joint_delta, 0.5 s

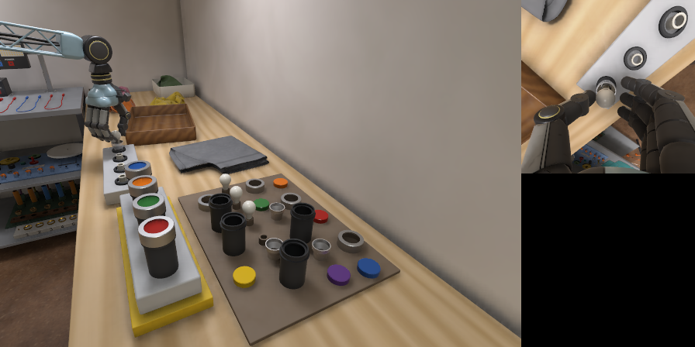R joints -47 83 -78 89 -97 -78 -24, 805 69 914, 0 0 -100, -96 28 0, 41, tips 0 -33 176, 30 30 178, 0 31 178, -30 30 178. Torso joints 583. Camera -123 -554 1279, 88 9 -46, 11 -99 2

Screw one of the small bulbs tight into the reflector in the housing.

R504488515498487511018499t500501500i500500500m500500500r500500500
